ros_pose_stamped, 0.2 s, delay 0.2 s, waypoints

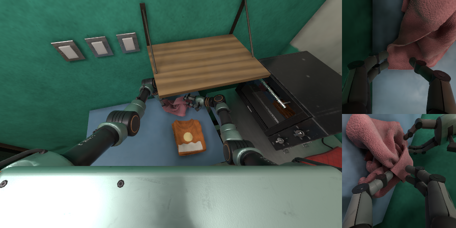R 619 -110 71, 41 76 -50, 23 44 86, 25, tips 0 -21 145, 12 20 147, -12 20 147. L 648 54 31, 17 -30 -94, -97 -24 -10, 41, tips 0 29 145, 12 -29 147, -12 -28 147. Base. Head 0 60. Camera 122 -1 755, 50 0 -87, 0 -100 0
right_pose: {position: {x: 0.6193, y: -0.1101, z: 0.0714}, orientation: {x: 0.208, y: 0.841, z: 0.484, w: 0.121}}
right_gripper: {position: 0.0245}
right_thumb: {thumb_x: 0.0000, thumb_y: -0.0212, thumb_z: 0.1452}
right_index: {index_x: 0.0115, index_y: 0.0203, index_z: 0.1466}
right_middle: {middle_x: -0.0115, middle_y: 0.0205, middle_z: 0.1468}
left_pose: {position: {x: 0.6479, y: 0.0543, z: 0.0313}, orientation: {x: 0.771, y: -0.612, z: 0.162, w: 0.066}}
left_gripper: {position: 0.0409}
left_thumb: {thumb_x: 0.0000, thumb_y: 0.0295, thumb_z: 0.1454}
left_index: {index_x: 0.0115, index_y: -0.0287, index_z: 0.1469}
left_middle: {middle_x: -0.0115, middle_y: -0.0284, middle_z: 0.1467}
base: {forward: 0.0000, left: 0.0000, turn_left: 0.000}
head: {pan: -0.001, tilt: 1.048}

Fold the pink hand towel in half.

right_pose: {position: {x: 0.6201, y: -0.1078, z: 0.0735}, orientation: {x: 0.212, y: 0.838, z: 0.487, w: 0.124}}
right_thumb: {thumb_x: 0.0000, thumb_y: -0.0215, thumb_z: 0.1453}
right_index: {index_x: 0.0115, index_y: 0.0205, index_z: 0.1459}
right_middle: {middle_x: -0.0115, middle_y: 0.0201, middle_z: 0.1462}
left_pose: {position: {x: 0.6487, y: 0.0540, z: 0.0310}, orientation: {x: 0.771, y: -0.612, z: 0.162, w: 0.066}}
left_gripper: {position: 0.0405}
left_thumb: {thumb_x: 0.0000, thumb_y: 0.0296, thumb_z: 0.1454}
left_index: {index_x: 0.0115, index_y: -0.0288, index_z: 0.1469}
left_middle: {middle_x: -0.0115, middle_y: -0.0285, middle_z: 0.1466}
base: {forward: -0.0006, left: -0.0004, turn_left: 0.000}
head: {pan: -0.003, tilt: 1.049}
